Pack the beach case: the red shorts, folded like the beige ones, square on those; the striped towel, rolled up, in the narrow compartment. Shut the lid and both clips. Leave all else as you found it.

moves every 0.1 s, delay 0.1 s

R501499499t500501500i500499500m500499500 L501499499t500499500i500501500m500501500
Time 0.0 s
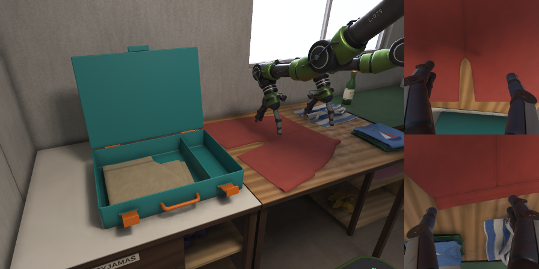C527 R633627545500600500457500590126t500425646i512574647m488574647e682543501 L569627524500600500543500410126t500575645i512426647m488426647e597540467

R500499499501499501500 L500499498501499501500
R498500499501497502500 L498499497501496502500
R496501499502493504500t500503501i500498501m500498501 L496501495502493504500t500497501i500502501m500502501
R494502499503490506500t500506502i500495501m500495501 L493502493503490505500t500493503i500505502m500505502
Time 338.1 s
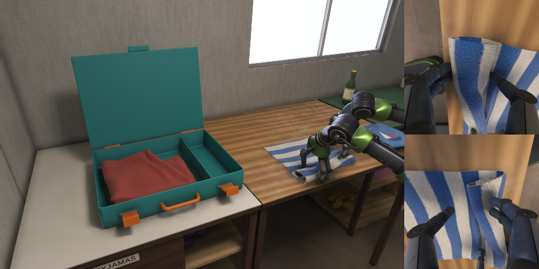C527 R632642492501600498540498408063t500460645i512540647m488540647e723597459 L599647462498600504460496592065t500541645i512458646m488459646e674616394

L501499502498500499500i500501500m500501500
L501499501498500499500t500499500i500501500m500501500
L500498502498500499500t500498500
L500498502498500500500
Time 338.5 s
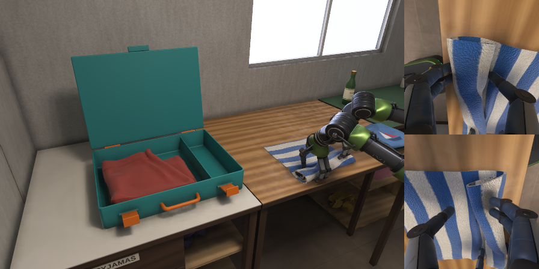C527 R632642492501600498540498408063t500460645i512540647m488540647e723597459 L599647462500600501460499592060t500539645i512461646m488461646e672615395

L500498502498500500500
L501499501497500499500i500501500m500501500
L501499501t500499500
R501499500499500500500 L501498502496500498500
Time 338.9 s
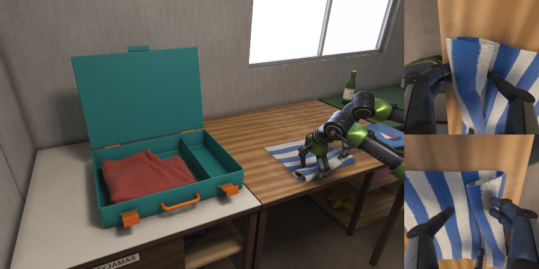C527 R632642492501600498540498408063t500460645i512540647m488540647e723597459 L598647463501600498460502592059t500538645i512461646m488462646e672614396

R501500500498500499500 L500498503495500498500i500501500m500501500
R501500501497500499500 L500497503493500497500
R501501501496500498500 L500497503493500497500i500501500m500501500
R502501501496500498500 L500497503493500497500
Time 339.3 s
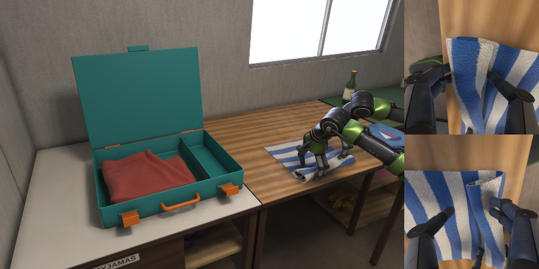C527 R632642492502600496540496408063t500460645i512540647m488540647e722596459 L598647463504600492460509591057t500536645i512462647m488462646e669612399

R501500501496500498500 L500498503493500497500i500501500m500501500
R501500500496500499500 L500498503492500497500
R501501500496500499500 L500498503491500497500t500499500i500501500m500501500
R501501500495500498500 L499497504489500496500
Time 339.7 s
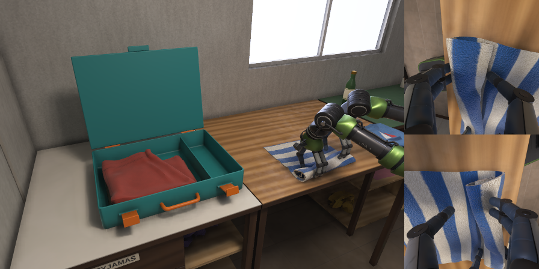C527 R632642492504600491540490409063t500460645i512540647m488540647e720594461 L598646464507598483461518590056t500536645i512462647m488463647e665609403

R501501501495500498500 L499497504488500495500i500502500m500501500
R501501501495500498500 L499497504487500494500m500502500
R501501501495500498500 L499497504487500495500
R501501501495500498500 L499498505486500494500
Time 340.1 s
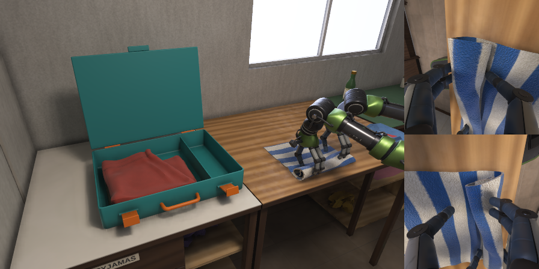C527 R632643492507599485539484409063t500460645i512540647m488539647e719592462 L597645466514594470462533587053t500534645i512464647m488464647e660604410

R501501500495500498500 L499498506486500494500t500500501i500501500
R501501500 L499499505487500495500m500501500
R501500500497500499500 L499499504490500496500i500502500m500502500
L500500502494500498500t500501500i500502500
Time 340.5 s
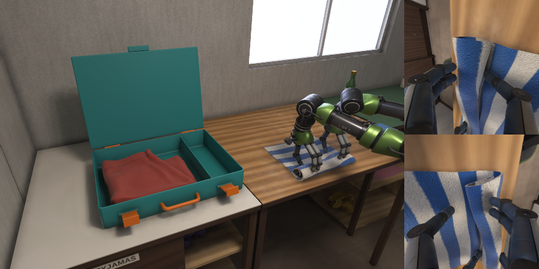C527 R632644492509597480539478411063t500460645i512540647m488539647e717590464 L596644467520586454466550579049t500531645i512465647m488465647e654594419

L501500500497500499500t500501500i500503500m500502500
Lm500502500
hold
Lt500501501m500502500
Li500501500
L501499500503500501500
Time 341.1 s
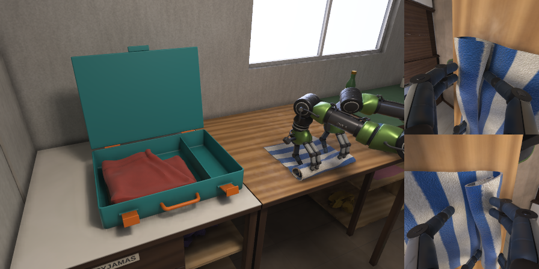C527 R632644492509597479539477411063t500460645i512540647m488539647e717589465 L596644468521585452466553578046t500530645i512467647m488468647e653593421

R501499500501500501500 L501499500505500502500t500502500
L501498501509500504500t500503500
R501499500502500501500 L500497503512500506500
R501499501 L499496505514500506500t500503501
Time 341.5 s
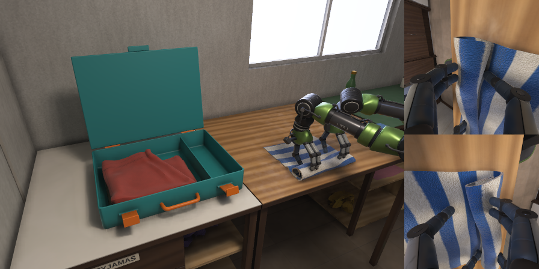C527 R631644492509598480539478411063t500460645i512540647m488539647e717590464 L596644468518589458465546581046t500531645i512468647m488468647e655597417

R501499501502500501500t500499500i500501500m500501500 L499496505514500506500t500504501i500499500m500498500
R501498502 L498497506511500505500t500502500
R501498502502500501500 L498498507508500504500t500502500i500498500m500497500
R500498502 L498499508505500502500
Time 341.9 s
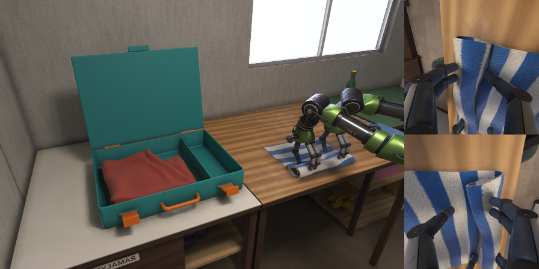C527 R631644493508598481539480410064t500459645i512540647m488540647e717590464 L595643470512595471462532587050t500534646i512467647m488467647e658601413

R500499502502500501500 L498499508504500502500t500502500i500498500m500498500
R500499503 L498499508504500502500i500498500
R500499503 L498499508504500502500t500503500i500498500m500498500
R500498503501500501500 L498498508504500502500t500502500i500498500
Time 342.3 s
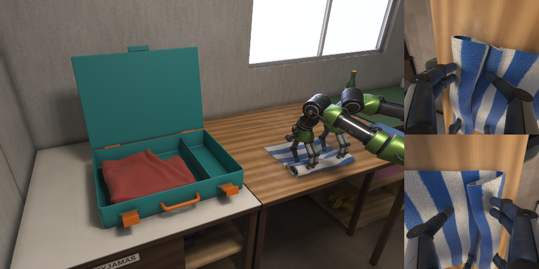C527 R631644494507598483539482410064t500459645i512541647m488540647e718590464 L594643473510597476461526589054t500536646i512465647m488465647e658601413

R500498503502500501500 L498499508504500501500t500502500i500498500m500498500
R500499503 L497499508504500501500t500502500i500498500
R500499503502500501500 L497499508503500501500t500502500i500498500m500498500
R500499503 L497498508503500502500
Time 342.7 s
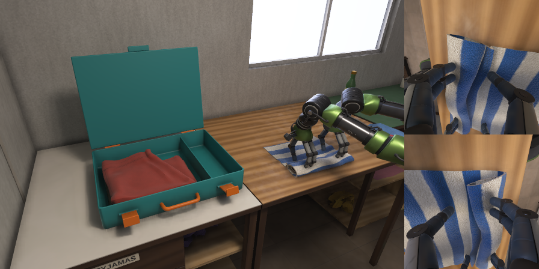C527 R630643495506599485539484410064t500459645i512541647m488540647e717590464 L593643476509598481461521590058t500538646i512463647m488463647e658601413

R500499504502500501500 L498499508t500502500i500498500m500498500
R500499504 L498499508503500501500
R500499504 L498499508503500501500i500498500
R500499504501500500500 L498499507m500499500
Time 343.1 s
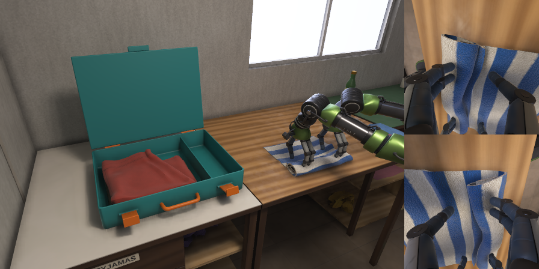C527 R630643496505599487539486409064t500459645i512541647m488540647e717590464 L591643479507598484461517590062t500540646i512461647m488461647e657600414

R500499503 L499499505501500501500
R501499502501500501500 L500499503501500501500
hold
hold
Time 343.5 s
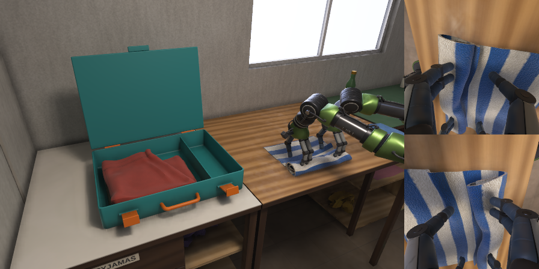C527 R629643497505599488540487409064t500459645i512541647m488540647e717590465 L590643481506599486461515591063t500540646i512460647m488460647e657599415

L502499500
hold
hold
R501498499503500501500 L502498499503500501500
R502497498505500502500 L502497498506500503500
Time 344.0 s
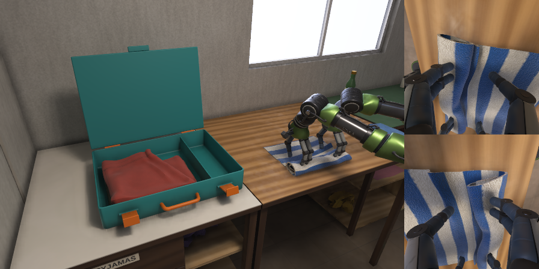C527 R629643498505599488540487409064t500459645i512541647m488540647e717590464 L590643481506599487461514591063t500540646i512460647m488460647e657599415

R503496496509500504500 L503497496510500504500
R504495494512500505500 L504496493512500505500t500501500
R505496491513500505500 L505496491513500506500
R506496489512500505500 L506496488512500506500
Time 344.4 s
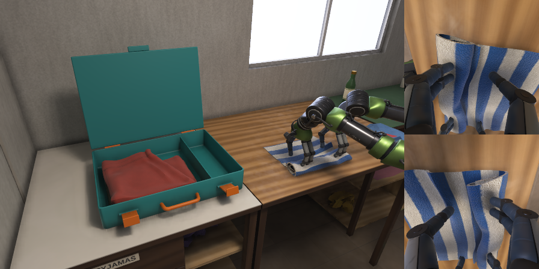C527 R630642496500600499540499408064t500459645i512541647m488540647e720594461 L591642480501600498460502592064t500541646i512460647m488460647e660604410

R507497487509500504500 L507496487510500504500
R508498486506500503500 L507497485507500503500
R508498485504500502500 L508498485504500502500
R507498485 L508498485503500501500
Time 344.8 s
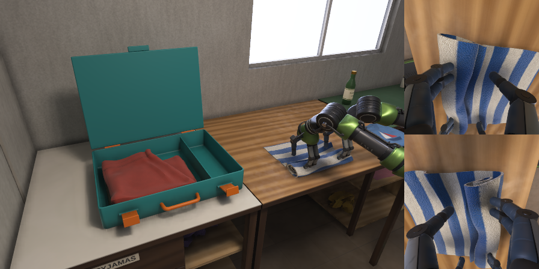C527 R632641492495599510540511409064t500459645i512541647m488540647e725600456 L593641476496599510461489591064t500541646i512460647m488460647e666610402

R508499484502500501500 L508498484502500501500
R508499484 L508499484
R508500484499500499500 L508500485499500499500
R507500485496500498500 L508501485496500498500
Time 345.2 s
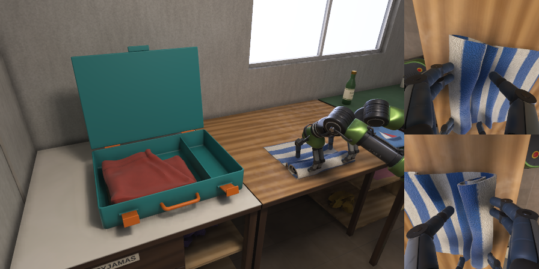C527 R634641487494599512539513409064t500459645i512541647m488540647e729603453 L595641470495599512461487591064t500541646i512460647m488460647e670613397

R507501486494500497500 L507502485494500498500
R507502486493500497500 L507502486493500498500
R506501488491500496500 L506501489491500496500
R505500491489500496500t500499500i500501500m500501500 L505500491489500495500t500501500i500499500m500499500
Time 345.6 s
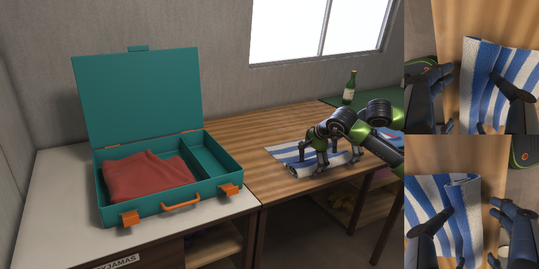C527 R636642481498600505540506408064t500459645i512541647m488540647e729603452 L597642465497600506460494592064t500541646i512460647m488460647e672614396

R503497496487500495500 L503497495486500494500
R502496499485500494500t500498500i500502500m500502500 L502496498485500494500t500502500i500498500m500498500
R502496500485500493500t500498500 L501495500485500494500i500498500m500498500
R502496499486500494500t500496500i500503500m500503500 L501495500486500494500t500504500i500496500m500496500
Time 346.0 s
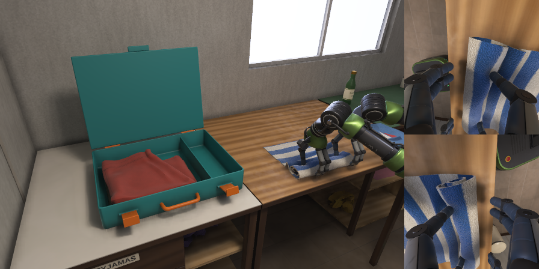C527 R637641479504599489540488409067t500458645i512542647m488542647e726601455 L598641463505599489461512591066t500542646i512459647m488459647e668611400

R502497497489500496500 L502496498489500495500t500503500
R503497496493500497500t500495500i500504500m500504500 L503497497493500497500t500504500i500496500m500496500
R503498495495500498500t500495500 L504498495495500498500t500503500i500497500m500497500
R504498494496500498500t500495500i500504500m500504500 L504497494497500499500t500504500i500496500m500496500
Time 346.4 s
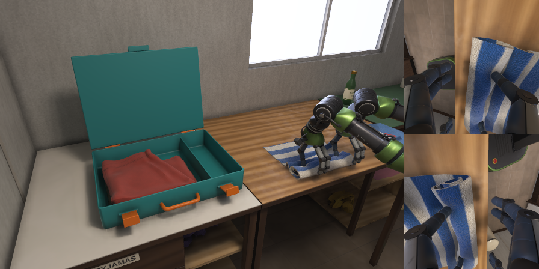C527 R638640478510597477539475411075t500453645i512545647m488545647e723597458 L598641462510597477462525589074t500546646i512455647m488455647e663607406

R504499494496500499500t500495500i500504500m500504500 L504498493497500499500i500496500m500496500
R504499493497500499500t500495500i500504500m500504500 L504499493497500499500t500504500i500496500m500496500
R504499493497500499500 L504499493497500499500
R504499494 L504499494497500499500
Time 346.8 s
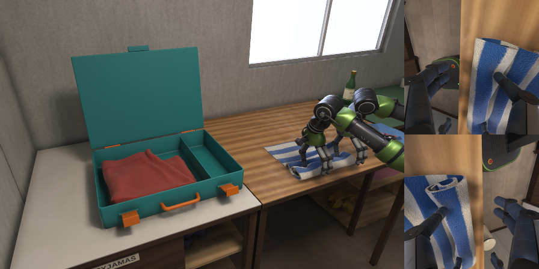C527 R638640476511596473538471412086t500446645i512549647m488549647e723597458 L600640460512596474462529588083t500551646i512451647m488451647e663607406

hold
Rt500501500
R501499499499500500500t500502500
L501499500
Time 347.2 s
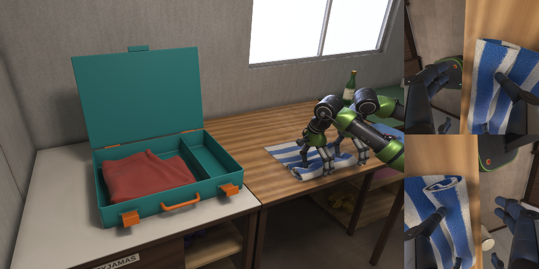C527 R639640475512595472538469413087t500446645i512550647m488550647e723597458 L600640459512595472462531587085t500552646i512450647m488450647e663607406

R501499500t500502501
L501498500i500501500m500501500
R502497500501500500500t500505500i500497500m500497500 L501496500501500501500t500499500
R502493500503500501500t500502500i500498500m500499500 L501493500502500501500t500499500i500501500m500501500
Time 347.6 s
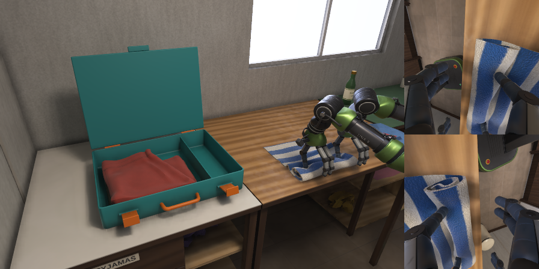C527 R639640475512595471538469413085t500447646i512550647m488550647e723597458 L600640459512595472462531587084t500552646i512450647m488450647e663607406

R501489501504500502500t500504500i500496500m500496500 L501489500504500502500t500495500i500504500m500504500
R500485503506500503500t500511500i500490500m500490500 L501485501506500502500t500497500i500503500m500503500
R499483506507500503500t500503500i500498500m500498500 L500482504507500503500t500495500i500504500m500504500
R498482510509500504500t500509499i500493499m500493499 L499482509509500504500t500488500i500510500m500510500
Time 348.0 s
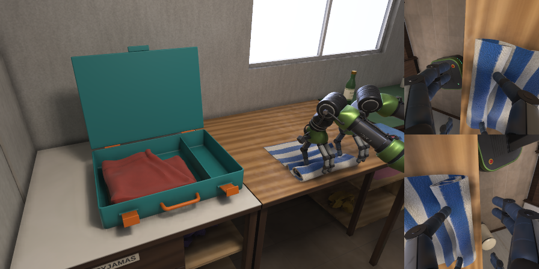C527 R639636476509597478539476411070t500456646i512543647m488543647e723598457 L600636459510597478461524589077t500548646i512454647m488454647e664608405

R496483518509500504500t500498500i500502500m500502500 L496483517509500504500t500497500i500502500m500502500
R494485525510500504500t500501500i500499500m500499500 L494485525510500504500t500491499i500508500m500508500
R493487531510500504500t500498500i500501500m500501500 L493487531510500504500t500502500i500499500m500499500
R493490533509500504500t500501500m500499500 L493490533509500504500t500501500i500501500m500501500
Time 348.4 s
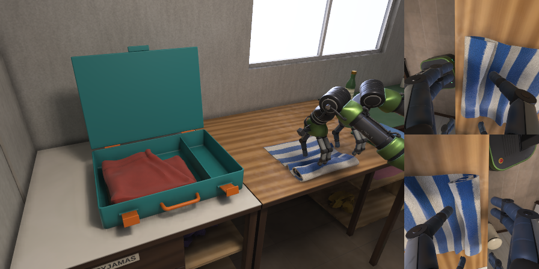C527 R637631482505599488539486409069t500457646i512542647m488543647e723597457 L598631466506599488461513591062t500540645i512460647m488460647e663608405

R494494530507500503500t500504500i500497500m500496500 L494494530507500503500i500499500m500499500
R496497524505500502500t500503500 L495496525505500502500t500499500
R497499520t500505500i500495500m500496500 L496498520503500502500t500495500i500503500m500503500
R497499519502500501500t500512498i500490499m500491499 L497499518502500502500t500497500
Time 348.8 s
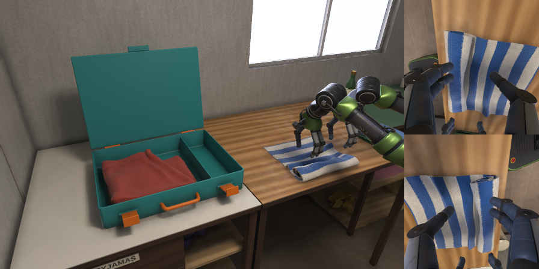C527 R634629493502600495540495408063t500459646i512540647m488539647e722596460 L595629476502600495460505592064t500541646i512460647m488460647e661605409

R496499519502500501500t500503500i500498500m500498500 L497499519502500501500t500495500i500505500m500505500
R496499519502500501500t500509498i500493499m500492499 L497499519502500501500t500488498i500510499m500510499
R497499520502500501500t500497501i500500501m500500501 L497499520502500501500t500498500i500502500m500502500
R497499520502500501500t500499500 L497499519502500501500t500492499i500506499m500506499
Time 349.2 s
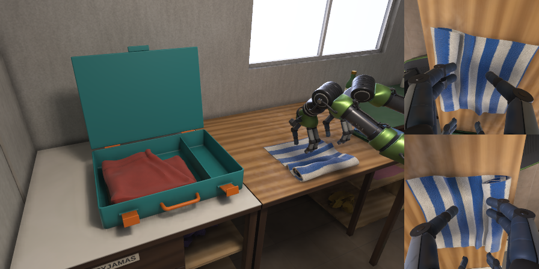C527 R632629500501600498540497408048t500468644i512533646m488533646e720594462 L593629483501600497460503592048t500532645i512467646m488467646e660603412

R497499518t500497501i500501501m500501501 L497499518t500503501i500499500m500499500
R498499515501500501500i500499500 L498499515502500501500
R499499512501500501500 L499498512i500499501
R500499509 L500499508m500499500
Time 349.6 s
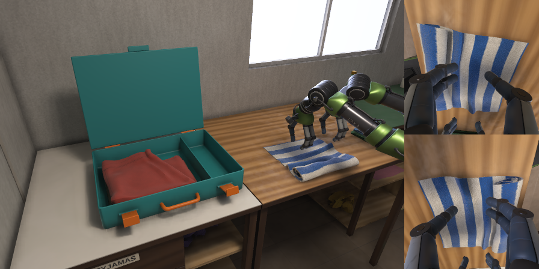C527 R631629506501600499540499408051t500465645i512534647m488534647e719592465 L592629489500600499460501592049t500533646i512467646m488467646e658600415

L500498505
Rt500501500
hold
hold
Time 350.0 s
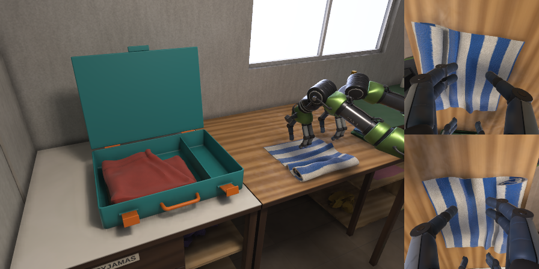C527 R630629508500600500540500408051t500466646i512533647m488534647e719591466 L592629491500600500460500592050t500534646i512467647m488467646e658599417

B501500500
B507500500
B519500500
B530500500
B536500500
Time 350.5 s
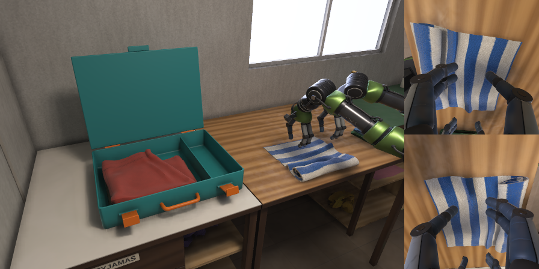C527 R629628509500600500540500408050t500466646i512533647m488534647e716591469 L590628492500600500460499592050t500534646i512467647m488467646e656599419

B534500501
B525500501
B512500500
hold
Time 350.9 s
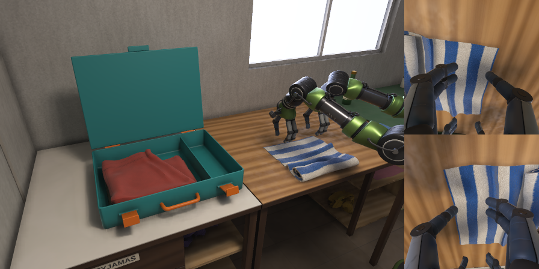C527 R618630522501600499540499408050t500466646i512533647m488533647e707591480 L579630505500600499460501592050t500534646i512467647m488467646e646599430

hold
hold
hold
hold
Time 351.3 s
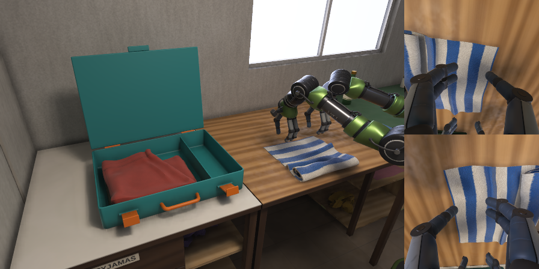C527 R620628520500600500540500408050t500466646i512533647m488534647e707591479 L581628503500600500460500592050t500534646i512467647m488467646e647599429

hold
hold
hold
hold
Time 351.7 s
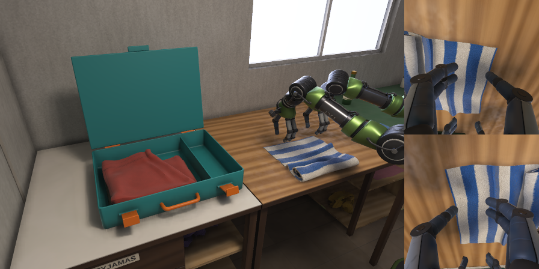C527 R619629521500600500540499408050t500466646i512533647m488533647e707591479 L580629504500600500460500592050t500534646i512467647m488467646e646599430

hold
hold
hold
R502501501m500499500 L502501502t500499500m500501501
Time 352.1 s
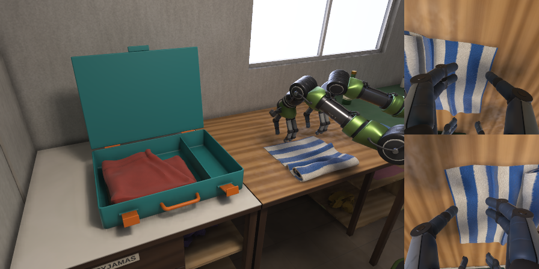C527 R619629521500600500540500408050t500466646i512533647m488533647e707591479 L580629504500600500460500592050t500534646i512467647m488467646e646599430

R502504503t500501500i500499500 L502504504i500501500m500500501
R503508506t500504499i500496499m500496499 L503507507t500496499i500504499m500503500
R503511508t500503500i500497500m500497500 L502510510t500498500i500502500
R503514510499500500500t500506499i500495499m500495499 L503514513499500500500t500495499i500504499m500505499
